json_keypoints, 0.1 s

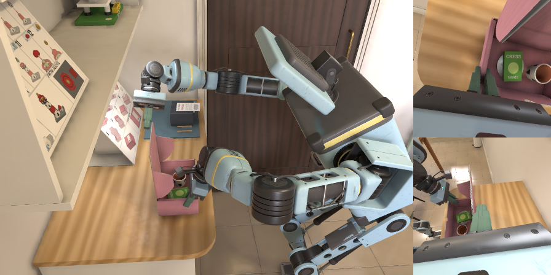R 720 -64 268, 8 82 -56, 99 1 17, 0. L 589 110 62, 42 0 -91, 0 -100 0, 9. Base. Camera 572 924 915, -5 -81 -58, -100 6 0
{"right": {"points": [709.5, -162.8, 336.2, 709.7, -64.5, 266.7, 729.4, -64.2, 270.1]}, "left": {"points": [539.2, 109.8, 171.2, 589.2, 95.5, 62.1, 589.2, 124.4, 62.1]}, "base": [0.0, 0.0, 0.000]}

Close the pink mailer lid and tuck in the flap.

{"right": {"points": [689.4, -160.6, 336.0, 679.0, -62.5, 265.4, 713.7, -62.0, 269.8]}, "left": {"points": [539.1, 109.2, 171.2, 589.1, 96.5, 62.1, 589.1, 122.6, 62.1]}, "base": [0.0, -0.1, 0.000]}
